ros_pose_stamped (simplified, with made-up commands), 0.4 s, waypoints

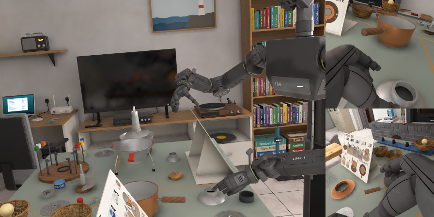R 486 -197 1101, -11 78 -61, 99 15 0, 81, tips 13 -10 103, 18 89 104, 3 90 105, -11 90 102, -24 88 86. L 459 2 815, 16 -77 -62, -98 -20 0, 43, tips 13 -1 105, 13 -77 107, 5 -37 62, -8 -34 56, -18 -33 50. Base. Camera 1009 897 1348, -35 -92 -20, -93 37 -8
right_pose: {position: {x: 0.4863, y: -0.1967, z: 1.1009}, orientation: {x: -0.586, y: -0.681, z: -0.289, w: 0.331}}
right_gripper: {position: 0.0806}
right_thumb: {thumb_x: 0.0126, thumb_y: -0.0104, thumb_z: 0.1033}
right_index: {index_x: 0.0177, index_y: 0.0890, index_z: 0.1042}
right_middle: {middle_x: 0.0033, middle_y: 0.0897, middle_z: 0.1053}
right_ring: {ring_x: -0.0105, ring_y: 0.0900, ring_z: 0.1021}
right_little: {little_x: -0.0236, little_y: 0.0879, little_z: 0.0857}
left_pose: {position: {x: 0.4592, y: 0.0019, z: 0.8148}, orientation: {x: 0.696, y: -0.569, z: 0.339, w: 0.277}}
left_gripper: {position: 0.0429}
left_thumb: {thumb_x: 0.0125, thumb_y: -0.0014, thumb_z: 0.1046}
left_index: {index_x: 0.0126, index_y: -0.0772, index_z: 0.1070}
left_middle: {middle_x: 0.0051, middle_y: -0.0367, middle_z: 0.0623}
left_ring: {ring_x: -0.0081, ring_y: -0.0337, ring_z: 0.0555}
left_little: {little_x: -0.0180, little_y: -0.0328, little_z: 0.0501}
base: {forward: 0.0000, left: 0.0000, turn_left: 0.000}

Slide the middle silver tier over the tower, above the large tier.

right_pose: {position: {x: 0.4863, y: -0.1963, z: 1.1009}, orientation: {x: -0.586, y: -0.681, z: -0.288, w: 0.331}}
right_thumb: {thumb_x: 0.0125, thumb_y: -0.0103, thumb_z: 0.1033}
right_index: {index_x: 0.0178, index_y: 0.0890, index_z: 0.1043}
right_middle: {middle_x: 0.0033, middle_y: 0.0896, middle_z: 0.1053}
right_ring: {ring_x: -0.0106, ring_y: 0.0899, ring_z: 0.1022}
right_little: {little_x: -0.0236, little_y: 0.0878, little_z: 0.0858}
left_pose: {position: {x: 0.4599, y: 0.0012, z: 0.8135}, orientation: {x: 0.697, y: -0.569, z: 0.338, w: 0.277}}
left_gripper: {position: 0.0451}
left_thumb: {thumb_x: 0.0125, thumb_y: 0.0009, thumb_z: 0.1046}
left_index: {index_x: 0.0127, index_y: -0.0806, index_z: 0.1054}
left_middle: {middle_x: 0.0051, middle_y: -0.0367, middle_z: 0.0628}
left_ring: {ring_x: -0.0081, ring_y: -0.0336, ring_z: 0.0556}
left_little: {little_x: -0.0180, little_y: -0.0328, little_z: 0.0503}
base: {forward: 0.0001, left: 0.0001, turn_left: 0.000}
